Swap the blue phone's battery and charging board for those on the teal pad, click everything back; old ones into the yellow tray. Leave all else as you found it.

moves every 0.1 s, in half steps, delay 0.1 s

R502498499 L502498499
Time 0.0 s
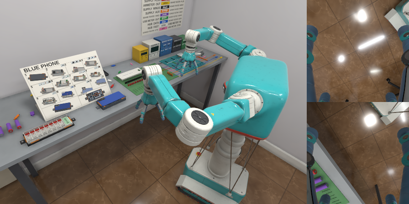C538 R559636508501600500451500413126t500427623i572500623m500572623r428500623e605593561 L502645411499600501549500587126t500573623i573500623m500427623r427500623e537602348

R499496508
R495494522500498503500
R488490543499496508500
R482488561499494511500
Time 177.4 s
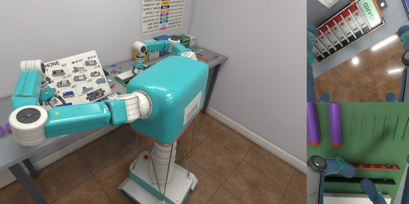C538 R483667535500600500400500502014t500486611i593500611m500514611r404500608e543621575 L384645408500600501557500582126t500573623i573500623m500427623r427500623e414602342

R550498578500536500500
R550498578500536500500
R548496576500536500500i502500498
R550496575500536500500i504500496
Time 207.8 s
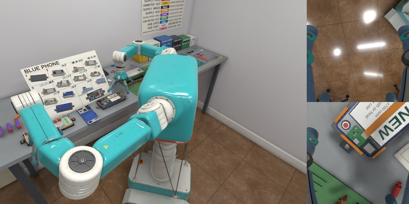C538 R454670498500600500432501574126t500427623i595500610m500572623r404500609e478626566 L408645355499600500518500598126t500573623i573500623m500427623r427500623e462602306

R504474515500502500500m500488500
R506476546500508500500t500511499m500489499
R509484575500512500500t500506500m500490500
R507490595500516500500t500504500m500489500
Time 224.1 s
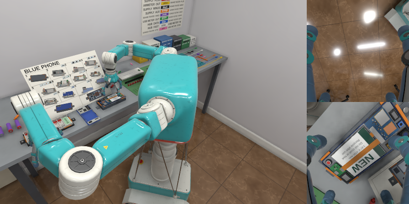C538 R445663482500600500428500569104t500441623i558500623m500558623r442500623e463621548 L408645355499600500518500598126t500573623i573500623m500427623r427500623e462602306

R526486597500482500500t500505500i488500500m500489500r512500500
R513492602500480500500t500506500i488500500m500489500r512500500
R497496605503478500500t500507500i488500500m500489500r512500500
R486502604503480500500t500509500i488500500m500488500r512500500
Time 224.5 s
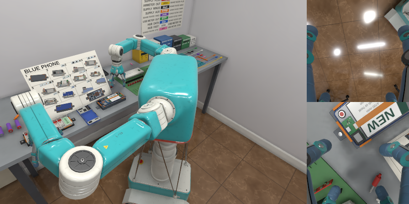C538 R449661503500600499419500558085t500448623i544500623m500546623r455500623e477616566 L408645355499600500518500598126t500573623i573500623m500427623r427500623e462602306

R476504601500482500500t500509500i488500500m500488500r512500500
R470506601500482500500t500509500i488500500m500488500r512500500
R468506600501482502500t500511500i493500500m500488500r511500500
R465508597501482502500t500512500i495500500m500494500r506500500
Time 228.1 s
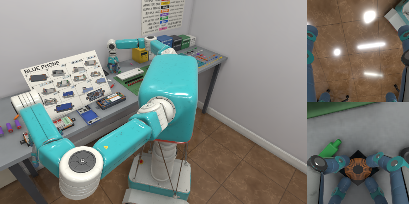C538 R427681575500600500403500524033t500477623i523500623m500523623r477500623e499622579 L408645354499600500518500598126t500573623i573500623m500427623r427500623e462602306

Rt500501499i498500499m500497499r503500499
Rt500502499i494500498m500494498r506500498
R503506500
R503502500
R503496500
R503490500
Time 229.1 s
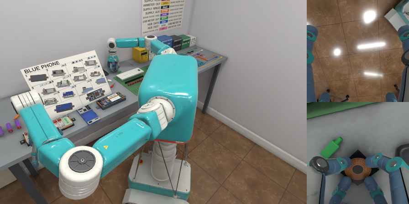C538 R427679575500600500403500524030t500479623i522500623m500522624r478500623e499621580 L408645355499600500518500598126t500573623i573500623m500427623r427500623e462602306

R503492500
hold
hold
R502482499
R504466492
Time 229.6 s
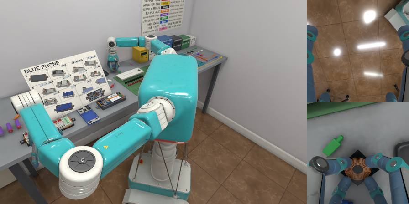C538 R427677575500600500403499524030t500479623i522500623m500522624r478500623e499620580 L408645355499600500518500598126t500573623i573500623m500427623r427500623e462602306

R509454467500504500500
R515452439498508501500
R522460416498512501500
R528472403499514498500
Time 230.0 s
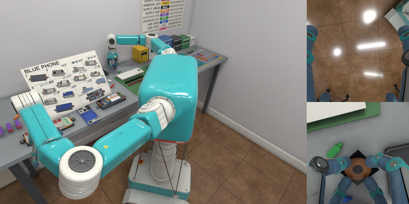C538 R429669568499600500404499527030t500479623i522500623m500522624r478500623e500617580 L408645355499600500518500598126t500573623i573500623m500427623r427500623e462602306

R531482398499516498500e496490498
R531490395500516500500
R531494395500518500500
R531496395497518500500
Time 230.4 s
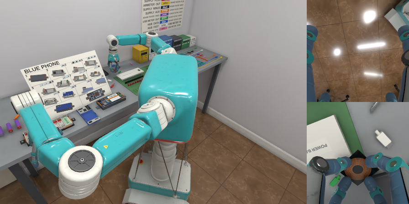C538 R435665547499600501407499538030t500479623i522500623m500522624r478500623e499615580 L408645355499600500518500598126t500573623i573500623m500427623r427500623e462602306

R530496394497520500500
R530496394499522498500
R526498395499522498500
R520498394499522498500
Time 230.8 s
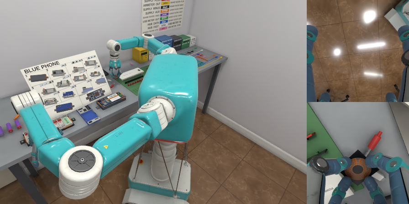C538 R441665524500600500414500551030t500479623i522500623m500522624r478500623e491617576 L408645355499600500518500598126t500573623i573500623m500427623r427500623e462602306

R516498392500522500500
R512498390498522501500e428508442
R502500391497522500500
R499502396499520498500
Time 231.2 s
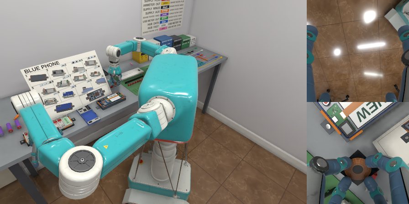C538 R444665501499600500423499564030t500479623i522500623m500522624r478500623e476620565 L408645355499600500518500598126t500573623i573500623m500427623r427500623e462602306

R494510410500516500500
R495520430498512501500
R496526460
R497526484
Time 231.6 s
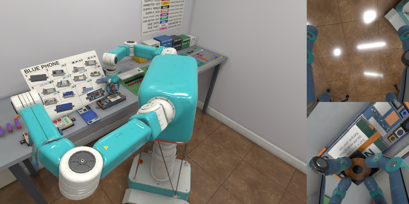C538 R443668481500600500432500573030t500479623i522500623m500522624r478500623e464623550 L408645354499600500518500598126t500573623i573500623m500427623r427500623e462603306

R500514497
R502502499500500500500
hold
hold
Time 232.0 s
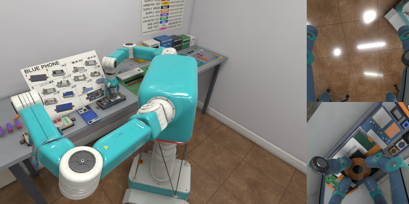C538 R443671479500600499432500574030t500479623i522500623m500522624r478500623e463626548 L408645355499600500518500598126t500573623i573500623m500427623r427500623e462603306

R501502502
R501506502501502502500
R503506500
R503506500
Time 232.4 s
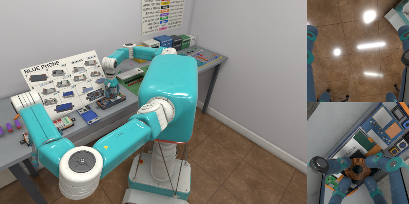C538 R443672480500600500433500574030t500479623i522500623m500522624r478500623e463626548 L408645355499600500518500598126t500573623i573500623m500427623r427500623e462603306

R503506500
R500504500
R502504499
R503504500
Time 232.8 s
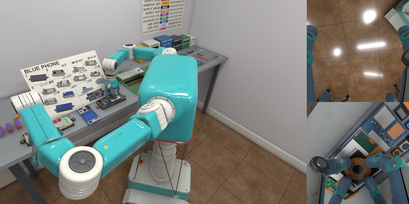C538 R443674480500600500433500574030t500479623i522500623m500522624r478500623e463627548 L408645355499600500518500598126t500573623i573500623m500427623r427500623e462603306

hold
hold
R501500502i496500498m500496498r505500498
R501498502t500498500i499500499m500500499r501500499
Rt500495501i504500500m500504500r496500500
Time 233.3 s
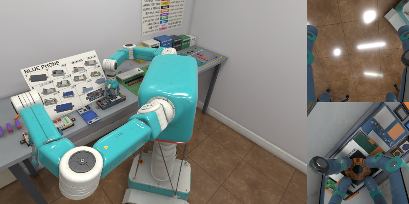C538 R443674480499600500433499574029t500479623i522500623m500522623r478500623e463627548 L408645354499600500518500598126t500573623i573500623m500427623r427500623e462603306

R502496499t500493500i505500500m500506500r495500500
R502490499i506500500m500506500r494500500
R502484499t500496500i504500500
R501486502t500499500i502500500r498500500
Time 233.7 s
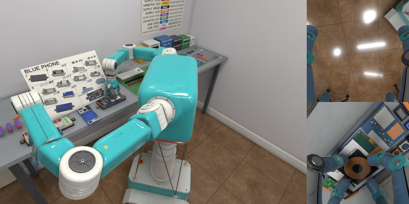C538 R443674480500600500433500574040t500473623i526500623m500526623r474500623e463627548 L408645355499600500518500598126t500573623i573500623m500427623r427500623e462603306

hold
hold
R502498499
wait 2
Rt500508500i492500500m500492500r508500500
Rt500512500i488500500m500489500r512500500
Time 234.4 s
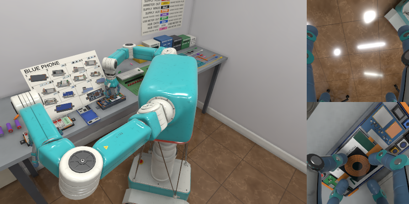C538 R443672480500600500433500574043t500472623i528500623m500528623r472500623e463626548 L408645355499600500518500598126t500573623i573500623m500427623r427500623e462603306

Rt500512500i488500500m500488500r512500500
Rt500502499i498500499m500498499r503500499
Rt500505498i492500497m500492497r508500497
Rt500501500i498500500m500497500r502500500
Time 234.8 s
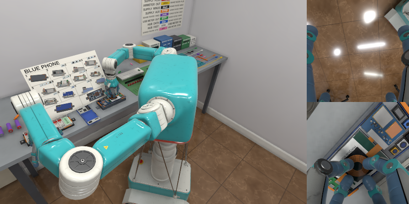C538 R443672480500600500433500574022t500483623i518500623m500519623r482500623e463626548 L408645355499600500518500598126t500573623i573500623m500427623r427500623e462603306

Rt500505499i494500498m500494498r506500498
Rt500506497i491500496m500491496r509500496
Rt500501501i499500501m500499501r501500501
Rt500499500i500500501m500500501r500500501
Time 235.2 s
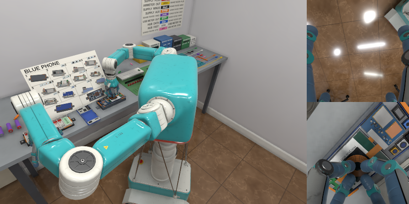C538 R443672480500600500433500574012t500487621i513500621m500513621r488500621e463626548 L408645355499600500518500598126t500573623i573500623m500427623r427500623e462603306

Rt500502500i497500499m500497499r503500499
Rt500499501i501500501m500501501r499500501
R502498499t500503499i496500498m500496498r505500498
R503500497t500498501i502500501m500502501r498500501
R503504497t500498501i503500502m500503502r497500502
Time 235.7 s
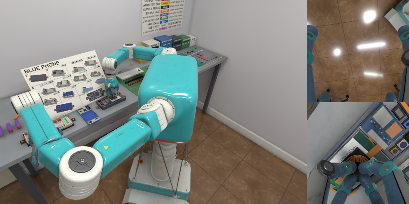C538 R443672480500600500433500574010t500488622i511500621m500511621r490500621e463626548 L408645355499600500518500598126t500573623i573500623m500427623r427500623e462603306

R502508499
R502508499t500499501
R503508500
R503508500
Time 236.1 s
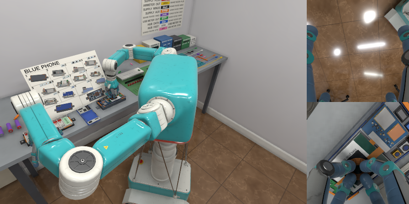C538 R443674479500600500433500574013t500486623i513500623m500513623r488500623e463627548 L408645355499600500518500598126t500573623i573500623m500427623r427500623e462603306

Rr498500500
hold
Rr498500501
R501506502t500499501i501500501r498500501
R501502502
R501492502i502500501
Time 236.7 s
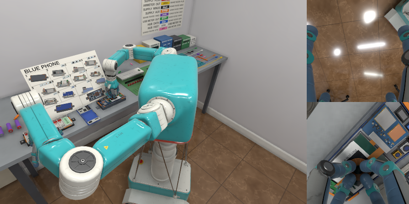C538 R443674479499600500433500574013t500487623i513500623m500513623r487500623e463628548 L408645354499600500518500598126t500573623i573500623m500427623r427500623e462603306

R499482498500502500500r498500501
R498472494500504500500i501500500r499500500
R489476483500510500500t500492500i508500500m500508500r492500500
R474486467500520500500t500484500i516500500m500516500r485500500
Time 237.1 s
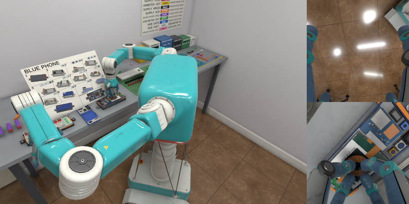C538 R442671478500600500435500576014t500486624i514500624m500514623r485500623e463626547 L408645355499600500518500598126t500573623i573500623m500427623r427500623e462603306

R461494454500528500500t500477500i523500500m500524500r477500500
R456498445500532500500t500473500i527500500m500528500r473500500
R452496441500536500500t500472500i529500500m500530500r471500500
R452496441500536500500t500480499i522500499
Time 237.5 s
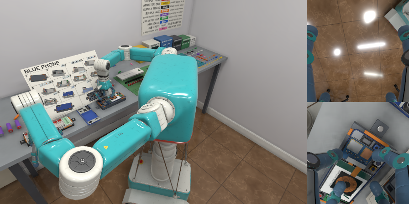C538 R434670468500600500452500588065t500460624i538500624m500538624r462500624e457625538 L408645355499600500518500598126t500573623i573500623m500427623r427500623e462603306

R451498442500536500500r487500499
R452498444498536501500r494500499
R454496442498534501500
R454496442498534501500
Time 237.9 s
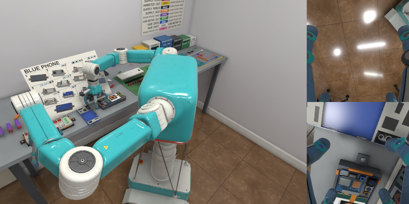C538 R423670456501600500478500598097t500444623i555500623m500555623r445500623e453625522 L408645355499600500518500598126t500573623i573500623m500427623r427500623e462603306

R457500447498532501500
R464504455500528500500
R475510469501520502500
R487518484
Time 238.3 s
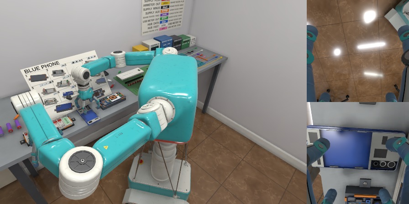C538 R414671445501600500500500600098t500444623i556500623m500555623r444500623e451623507 L408645354499600500518500598126t500573623i573500623m500427623r427500623e462603306

R496516495498502501500
R500508500
hold
hold
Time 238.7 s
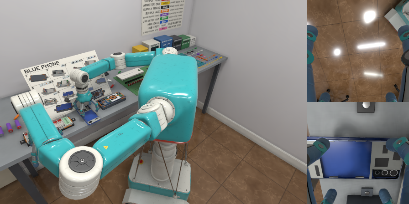C538 R412674444501600499503501600098t500444623i556500623m500555623r444500623e451625504 L408645355499600500518500598126t500573623i573500623m500427623r427500623e462603306

hold
R503502500
R503508500501502502500
R503514500e501502502
R503518500
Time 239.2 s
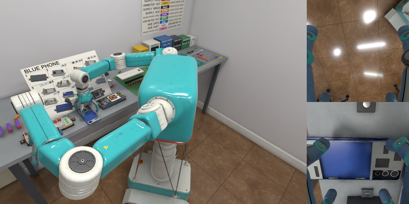C538 R413675444500600500503500600098t500444623i556500623m500555623r444500623e451626505 L408645355499600500518500598126t500573623i573500623m500427623r427500623e462603306

R501514502
R501510502501500502500
R500506500
R502506499
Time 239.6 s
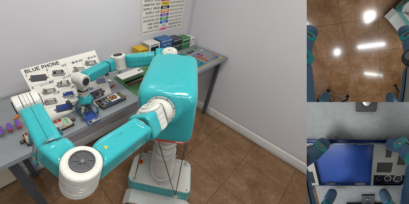C538 R413679444500600500503500600098t500444623i556500623m500555623r444500623e452627505 L408645355499600500518500598126t500573623i573500623m500427623r427500623e462602306

R502506499
R503506500
hold
hold
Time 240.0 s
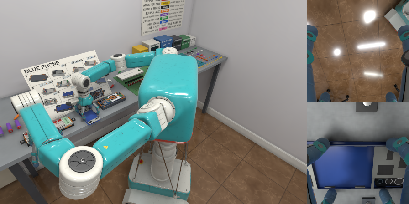C538 R413680444499600500503500600099t500444623i556500623m500556623r444500623e452627505 L408645355499600500518500598126t500573623i573500623m500427623r427500623e462602306

Rt500509500i495500500r501500500
Ri488500500
hold
Rt500500501i498500500m500499500r502500500
R501504502t500504501i492500501m500491501r510500501
Rt500510500i485500500m500483500r517500500
Rt500514500i480500500m500479500r521500500
R503502500i480500499
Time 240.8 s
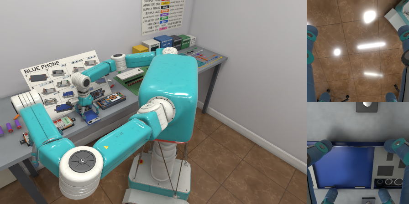C538 R413680444499600500503500600093t500448623i553500623m500554623r447500623e452627505 L408645354499600500518500598126t500573623i573500623m500427623r427500623e462602306

R503498500
R501492502
R501484502
R502478499
R502476499
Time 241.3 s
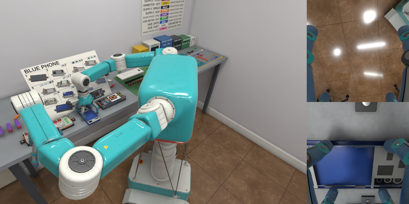C538 R413679444500600500503500600092t500448624i553500623m500554623r447500623e452627505 L408645355499600500518500598126t500573623i573500623m500427623r427500623e462602306

R503482500
hold
hold
hold
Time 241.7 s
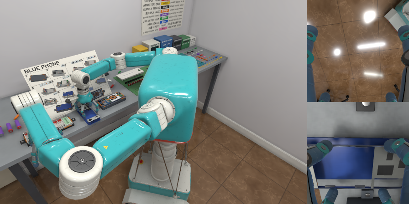C538 R413676444499600501503499600092t500448624i553500623m500554624r447500623e451625505 L408645355499600500518500598126t500573623i573500623m500427623r427500623e462602306

R503482500
R505468503500496500500
R517464515500486500500
R528470526500476500500
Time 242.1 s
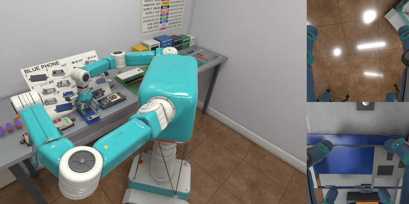C538 R413672445499600500501500600092t500448624i553500623m500554624r447500623e451624506 L408645354499600500518500598126t500573623i573500623m500427623r427500623e462602306

R533482532500468500500
R535492531502466499500
R533496528500464497500
R530496527499464498500e504500537
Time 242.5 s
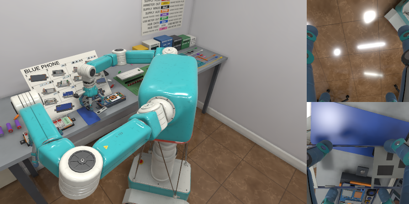C538 R420669451500600501478499597092t500448624i553500623m500554624r447500623e451623515 L408645355499600500518500598126t500573623i573500623m500427623r427500623e462602306

R526496526500464500500e506496536
R524496524500464500500e505498532
R522498521502464499500
R520498522502464499500
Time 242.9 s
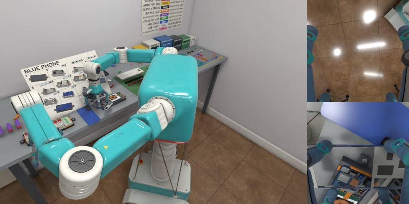C538 R426669457500600500452500588092t500448624i553500623m500554624r447500623e453623522 L408645355499600500518500598126t500573623i573500623m500427623r427500623e462602306

R519496521500464500500
R516496520500466500500
R515496519500466500500
R515498519500464500500
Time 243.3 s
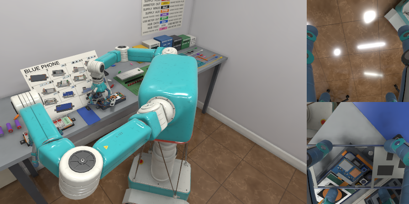C538 R429668461500600500431500572092t500448624i553500623m500554624r447500623e454623528 L408645355499600500518500598126t500573623i573500623m500427623r427500623e462602306

R517498517500464500500
R515498519502464499500
R516498520502464499500
R516498520500464500500
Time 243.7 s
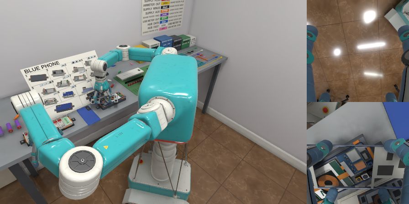C538 R432669465500600500414500550092t500448624i553500623m500554624r447500623e455623532 L408645355499600500518500598126t500573623i573500623m500427623r427500623e462602306

R518498522500464500500
R518498522500466500500
R519498523500466500500
R520498525500466500500
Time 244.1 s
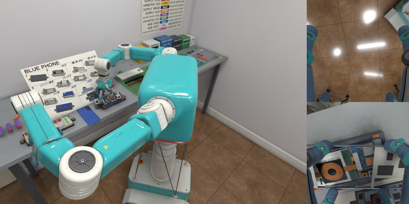C538 R436669470500600500403500526092t500448624i553500623m500554624r447500623e457623538 L408645354499600500518500598126t500573623i573500623m500427623r427500623e462602306

R518498522500470500500
R515500519500476500500
R510508512502484499500
R508516507502492499500
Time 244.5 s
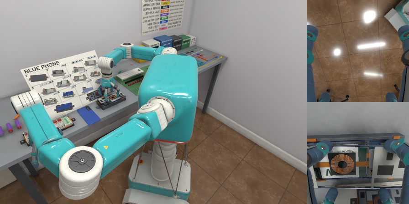C538 R439669475500600500400500505092t500448624i553500623m500554624r447500623e460624543 L408645355499600500518500598126t500573623i573500623m500427623r427500623e462602306

R504512502
hold
hold
R500500500498500501500
R500504500
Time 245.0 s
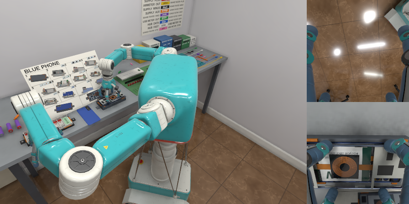C538 R440672475501600500400501503092t500448624i553500623m500554624r447500623e460625544 L408645355499600500518500598126t500573623i573500623m500427623r427500623e462602306

R501504502
R501504502
R500504500
R500506500
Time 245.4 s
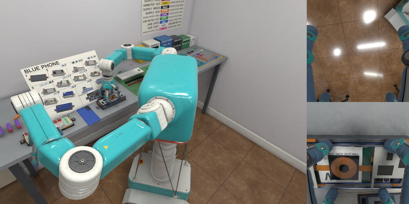C538 R440673476500600500400500503092t500448624i553500623m500554624r447500623e461626544 L408645355499600500518500598126t500573623i573500623m500427623r427500623e462602306

R502508499
R502508499
R502510499
R502514499
